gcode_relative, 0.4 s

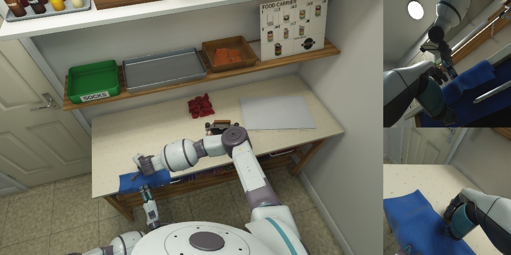R 680 177 821, 1 1 -100, 94 34 1, 24, tips 21 35 153, 30 80 155, 6 79 154. L 544 183 770, 91 16 -38, -37 -7 -93, 94, tips 21 -1 153, 30 -115 155, 6 -115 154. Base. Camera 49 21 2036, 56 -14 -81, -27 -96 -2

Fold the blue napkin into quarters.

T1 G91 G1 X-5.0 Y-2.6 Z-0.3 A0.0 B0.0 C0.0 S27.8
T1 M100 (thumb) 0.0 2.8 -0.4
T1 M100 (index) 0.0 -1.2 0.2
T2 G91 G1 X0.0 Y0.0 Z0.0 A0.0 B0.0 C0.0 S93.9
